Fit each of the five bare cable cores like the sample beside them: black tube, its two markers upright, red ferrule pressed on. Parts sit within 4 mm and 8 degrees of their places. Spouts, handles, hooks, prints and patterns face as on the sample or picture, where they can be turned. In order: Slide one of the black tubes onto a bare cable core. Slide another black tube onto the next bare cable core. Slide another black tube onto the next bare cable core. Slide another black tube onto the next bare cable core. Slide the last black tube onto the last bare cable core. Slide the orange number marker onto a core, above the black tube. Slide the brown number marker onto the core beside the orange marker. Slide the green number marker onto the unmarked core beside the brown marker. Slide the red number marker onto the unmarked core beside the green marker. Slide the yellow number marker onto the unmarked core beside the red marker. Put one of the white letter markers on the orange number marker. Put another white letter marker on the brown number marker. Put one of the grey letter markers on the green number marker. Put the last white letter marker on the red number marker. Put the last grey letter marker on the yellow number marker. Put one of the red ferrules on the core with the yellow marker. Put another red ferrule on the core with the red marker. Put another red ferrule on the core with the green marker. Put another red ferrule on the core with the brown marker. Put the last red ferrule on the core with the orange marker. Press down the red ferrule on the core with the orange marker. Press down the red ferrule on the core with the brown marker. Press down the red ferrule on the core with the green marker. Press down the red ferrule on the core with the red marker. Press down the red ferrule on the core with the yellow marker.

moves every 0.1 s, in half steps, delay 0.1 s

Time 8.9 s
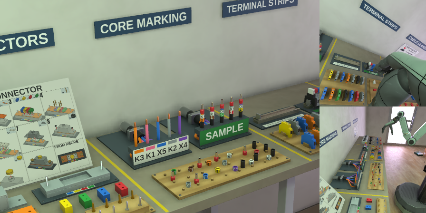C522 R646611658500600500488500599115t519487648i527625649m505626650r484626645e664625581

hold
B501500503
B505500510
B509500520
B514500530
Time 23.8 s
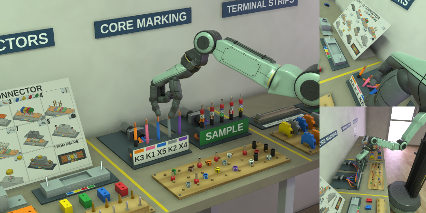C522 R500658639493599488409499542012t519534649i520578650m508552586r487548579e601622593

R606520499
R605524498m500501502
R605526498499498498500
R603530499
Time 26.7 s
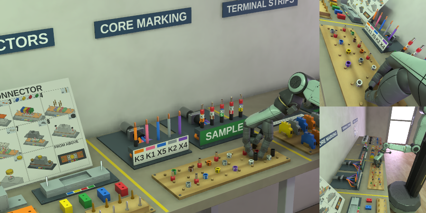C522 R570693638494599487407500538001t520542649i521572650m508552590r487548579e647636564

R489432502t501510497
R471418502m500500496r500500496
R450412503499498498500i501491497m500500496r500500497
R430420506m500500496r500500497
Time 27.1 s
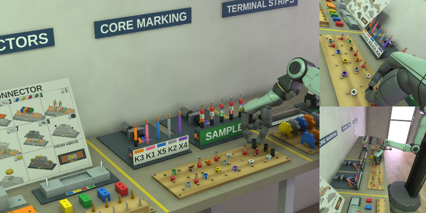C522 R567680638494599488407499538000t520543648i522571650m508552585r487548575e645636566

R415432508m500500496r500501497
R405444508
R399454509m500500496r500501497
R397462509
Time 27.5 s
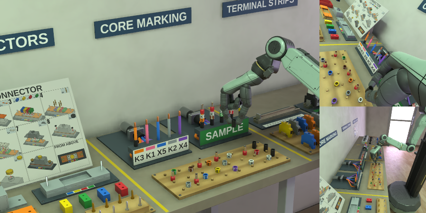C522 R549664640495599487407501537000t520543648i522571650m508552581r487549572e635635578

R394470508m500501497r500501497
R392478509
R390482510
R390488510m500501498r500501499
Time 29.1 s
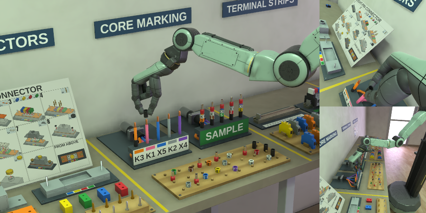C522 R483658645495599487407500537000t520543648i522571650m508554575r487551567e588610601

hold
R501508502
R501518502
R501534502
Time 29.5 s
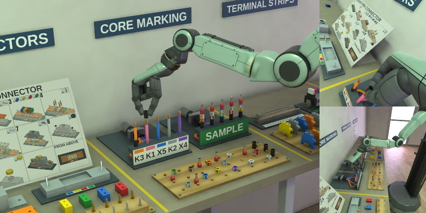C522 R483659645495599487407500537000t520543648i522571650m508554575r487551567e588611601

R500546500
R500556500
R500558500
R502558499
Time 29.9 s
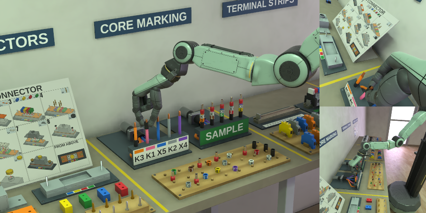C522 R483670645495599487407501537000t520543648i522571650m508554575r487551567e588611601

R500552500
R500538500
R500520500
R500508500
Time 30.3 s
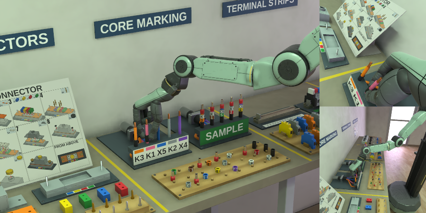C522 R483680645495599487407501537000t520543648i522571650m508554575r487551567e588610601

hold
hold
R500502500t501507498i501494498
Rt500502499i500498499
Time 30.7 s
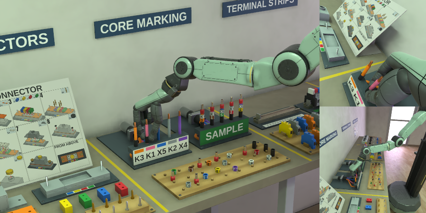C522 R483681645495599487407500537000t520543648i522571650m508554575r487551567e588610601

Rt500499500i500501500
R500498500
R500490500t500499500i500501500
R500476500t500499500i500501500
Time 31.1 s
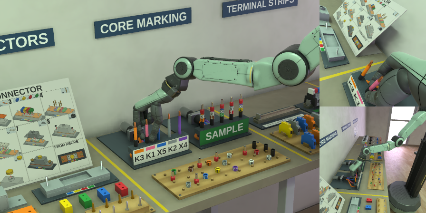C522 R483680645495599487407500537003t520541649i522572650m508554575r487551567e588610601

R500454500t500497500i499503500
R502434499t500494500i499505500m500498503r500499503
R504424500i499504500m500499505r500498507
R512424500m500499510r500497508
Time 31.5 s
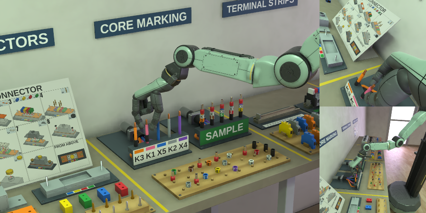C522 R483669645495599487407500537008t519537649i521576650m508553577r487551569e589611601

R539442502m500501507r500498508
R571466500m500500504
R596488498m499500503r500500503
R607498501m499500503r500500502
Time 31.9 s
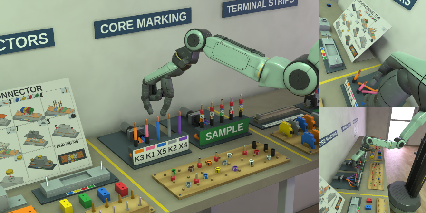C522 R494658645494599488407499537011t519535649i521577650m508553585r487548578e595616599

R610506499
R610512499m500500503
R609518500
R609520500
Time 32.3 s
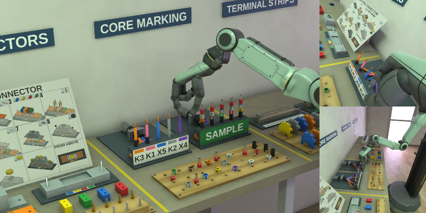C522 R518659645494599488407499537011t519535649i521577650m508552588r487548580e612626593

R609524500
R609526500499500498500
R609528500
R609532500
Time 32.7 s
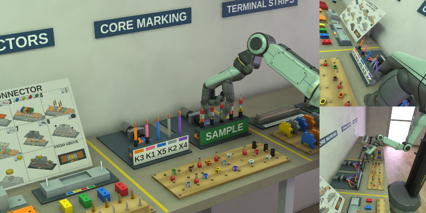C522 R541664645494599488407499537011t519535649i521577650m508552589r487548580e627633585

R606536499
R603538499
R602542500
R600550501
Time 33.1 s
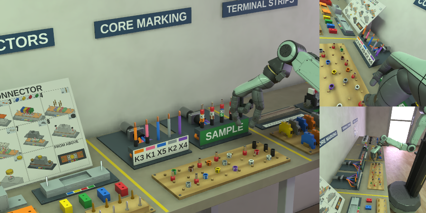C522 R565671645494599487407499537011t519535649i521577650m508552589r487548580e640636575

R593560501
R580568499
R551570498
R523568499
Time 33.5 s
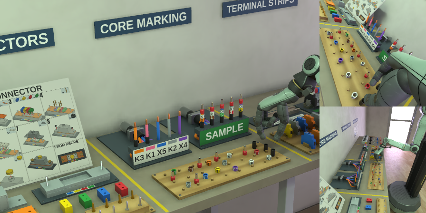C522 R583685645494599487407499537011t519535649i521577650m508552589r487548580e646636566

R507550500
R501530502
R500512500
hold
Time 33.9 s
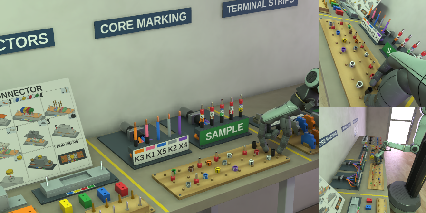C522 R585694645495599487407500537011t519535649i521577650m508552589r487548580e646636565

R500500500
hold
Rt500501500
R500500500t500505500i500496500
R500502500
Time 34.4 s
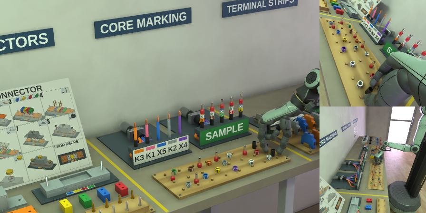C522 R585694645495599487407500537011t519535649i521577650m508552589r487548580e646636565

Rt500504500
Rt500504500i500496500
Rt500504500i500496500
R500498500t500504500
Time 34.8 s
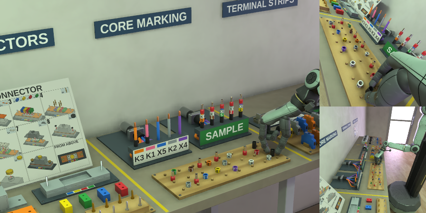C522 R585695645495599487407500537003t520541649i521573650m508552589r487548580e646636565

R500490500t500500499i500499500
R500478500t500503499i500496499m500500499r500500499
R497458499t500507498i501492498m500500496r500500497
R493438500t501510498i502490497r500500496
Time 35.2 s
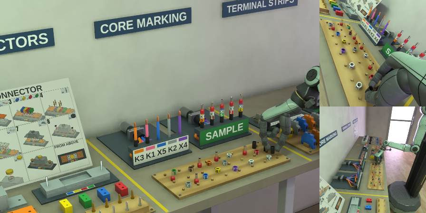C522 R585691645495599487407500537001t520541648i521571650m508552589r487548579e646636564

R475422502t501509497i501492497m500500496
R454416503t501510497i501491497m500500496r500500496
R437422505i501491497m500500496
R422432507m500500496r500500497
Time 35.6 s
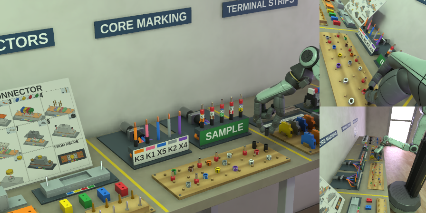C522 R578674645495599488407500537000t519543648i521570650m508553583r487548574e645636568

R412444506m500500496r500501497
R406454505
R403462504m500500497r500501497
R400468506
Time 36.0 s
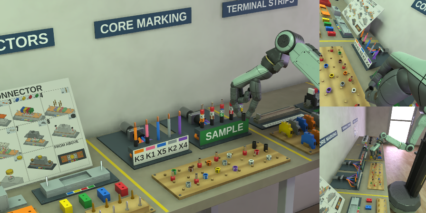C522 R558662647496599487407501537000t519543648i521570650m508553579r487549571e637635579

R398474508m500501497r500501498
R398480508
R396484507
R396488507t502510497r500502499
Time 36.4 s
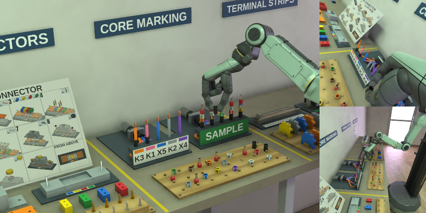C522 R535657648496599487407501537000t519543648i521570650m508554576r487550569e625631589

R396494507
R396498507
R396502507
R400506506
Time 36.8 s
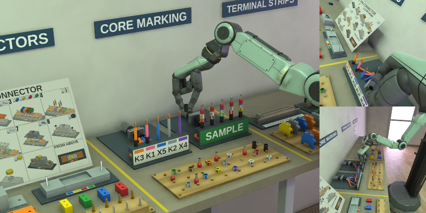C522 R512655649496599487407501537000t520543648i521570650m508554576r487552568e609624597

R413508508
R430510506
R454510506
R474508504
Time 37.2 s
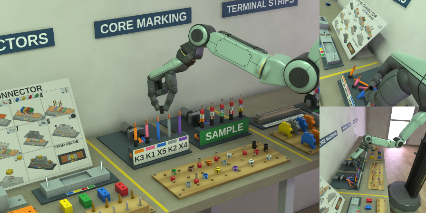C522 R494657650496599486407501537000t520543648i521570650m508554576r487552568e596616602

R489504502
hold
hold
hold
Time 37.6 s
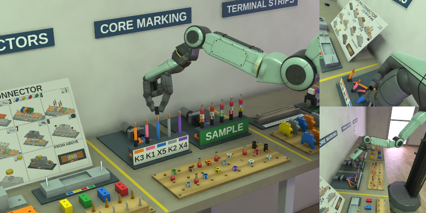C522 R491658651495599487407500537000t520543648i521570650m508554576r487552568e594614602

hold
hold
R501500502
hold
R501500502
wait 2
R502508499
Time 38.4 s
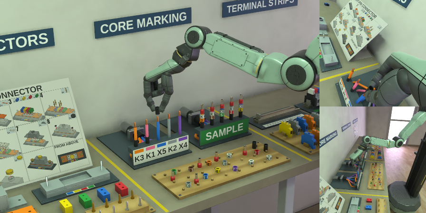C522 R492658651495599487407500537000t520543648i521570650m508554576r487552568e594614602

R501518497
R501534497
R500546500
R500556500
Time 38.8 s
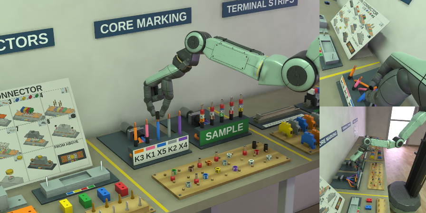C522 R492663651495599487407500537000t520543648i521570650m508554576r487552568e594614602

R500560500
R502558499
R502552499
R500538500
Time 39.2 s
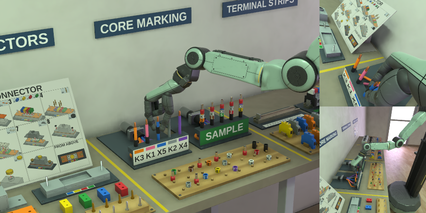C522 R492676651495599487407500537000t520543648i521570650m508554576r487552568e595615602

R500522500
R500508500
hold
hold
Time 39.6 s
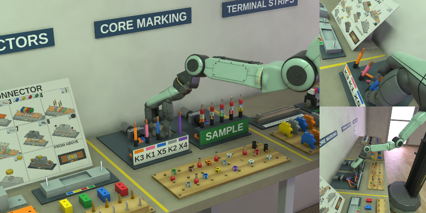C522 R492680651495599487407500537000t520543648i521570650m508554576r487552568e594614602

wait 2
R500502500t501505499i501495499
Rt500501500i500499500
Rt500499500i500501500
hold
